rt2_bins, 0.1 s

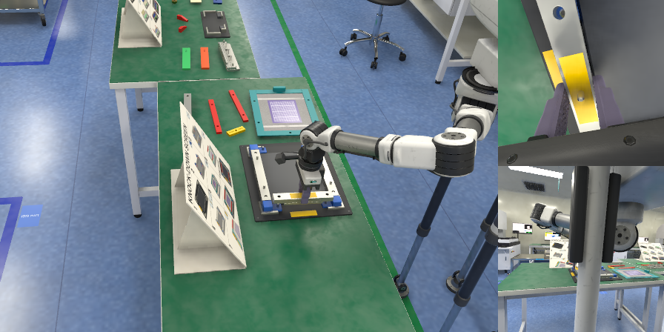R 717 29 855, 3 0 -100, -2 -100 0, 27. Base. Camera 1099 1073 1905, -15 -74 -65, -99 16 5

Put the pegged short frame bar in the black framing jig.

0 128 127 126 128 128 128 222 128 128 128
